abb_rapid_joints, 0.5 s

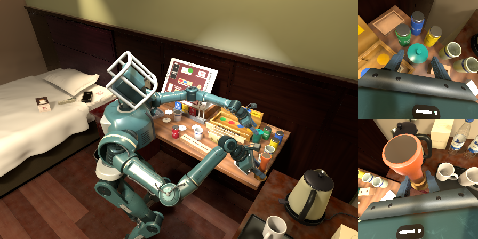R joints 77 31 -48 83 -140 82 35, 682 -215 501, 77 0 -64, 0 -100 0, 38. L joints 88 32 -85 64 -120 56 39, 735 240 392, 71 1 -71, 1 -100 0, 72. Torso joints 323. Base. Camera 430 -932 1239, -12 81 -57, 99 14 0
T_ROB_R: MoveAbsJ [76.6,30.7,-48.1,82.8,-140.1,82.2,35.2], vmax, fine, tool0;
T_ROB_R: g_MoveTo 37.6;
T_ROB_L: MoveAbsJ [88.1,32.5,-84.8,64.2,-120.2,56.1,39.5], vmax, fine, tool0;
T_ROB_L: g_MoveTo 71.8;
Set_torso [322.6];
Set_base [0.0,0.0,0.0];

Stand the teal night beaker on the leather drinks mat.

T_ROB_R: MoveAbsJ [76.6,30.8,-48.1,83.1,-140.1,82.3,35.2], vmax, fine, tool0;
T_ROB_R: g_MoveTo 1.5;
T_ROB_L: MoveAbsJ [83.4,28.4,-85.3,55.9,-121.4,49.5,37.6], vmax, fine, tool0;
